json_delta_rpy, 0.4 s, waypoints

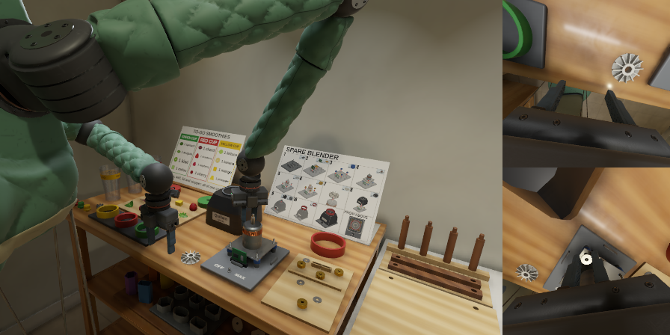R 513 -428 79, 0 0 -100, 48 -88 0, 21. L 356 -204 48, 0 -1 -100, -29 -96 1, 74. Base. Camera -314 -654 524, 93 25 -28, 27 -96 3

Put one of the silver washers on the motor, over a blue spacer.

{"right": {"position": {"x": 0.4, "y": 0.4, "z": -2.1}, "grip": 0.15}, "left": {"position": {"x": -0.1, "y": 0.2, "z": 0.1}}}
